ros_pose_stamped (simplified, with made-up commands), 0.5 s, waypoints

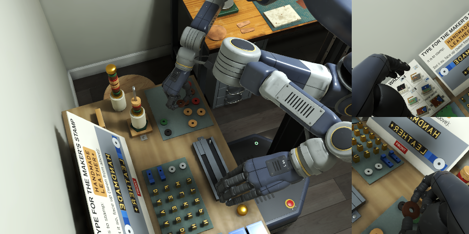R 399 -122 952, -10 26 -96, 93 36 0, 15, tips 17 26 106, 17 67 108, 6 45 65, -10 42 58, -22 41 52. L 421 319 1261, 25 -4 -97, -95 16 -26, 96, tips 15 12 123, 21 -106 124, 4 -106 125, -13 -107 122, -28 -104 102. Base. Camera 669 549 2022, -19 -50 -85, -94 35 0
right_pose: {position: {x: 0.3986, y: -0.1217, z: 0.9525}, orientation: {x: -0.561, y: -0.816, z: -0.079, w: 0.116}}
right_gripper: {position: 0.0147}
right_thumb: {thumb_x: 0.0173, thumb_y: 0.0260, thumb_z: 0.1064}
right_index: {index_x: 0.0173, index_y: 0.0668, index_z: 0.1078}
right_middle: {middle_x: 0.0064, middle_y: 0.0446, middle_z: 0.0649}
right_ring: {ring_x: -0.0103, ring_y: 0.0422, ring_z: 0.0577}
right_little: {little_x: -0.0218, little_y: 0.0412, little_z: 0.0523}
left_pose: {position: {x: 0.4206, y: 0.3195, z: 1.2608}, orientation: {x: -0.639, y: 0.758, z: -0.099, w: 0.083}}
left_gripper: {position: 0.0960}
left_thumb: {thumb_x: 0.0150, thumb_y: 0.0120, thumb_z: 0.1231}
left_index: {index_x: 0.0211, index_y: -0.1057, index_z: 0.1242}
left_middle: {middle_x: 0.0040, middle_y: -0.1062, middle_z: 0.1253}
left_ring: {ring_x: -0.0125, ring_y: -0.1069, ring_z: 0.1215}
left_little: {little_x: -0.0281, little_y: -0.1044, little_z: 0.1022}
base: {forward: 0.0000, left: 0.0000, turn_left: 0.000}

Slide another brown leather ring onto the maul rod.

right_pose: {position: {x: 0.4589, y: -0.1392, z: 1.0264}, orientation: {x: -0.701, y: -0.700, z: -0.095, w: 0.100}}
right_gripper: {position: 0.0000}
right_thumb: {thumb_x: 0.0169, thumb_y: 0.0283, thumb_z: 0.1051}
right_index: {index_x: 0.0175, index_y: 0.0624, index_z: 0.1063}
right_middle: {middle_x: 0.0064, middle_y: 0.0446, middle_z: 0.0655}
right_ring: {ring_x: -0.0097, ring_y: 0.0416, ring_z: 0.0582}
right_little: {little_x: -0.0215, little_y: 0.0414, little_z: 0.0521}
left_pose: {position: {x: 0.4203, y: 0.3198, z: 1.2610}, orientation: {x: -0.640, y: 0.758, z: -0.097, w: 0.081}}
base: {forward: -0.0001, left: 0.0000, turn_left: 0.000}
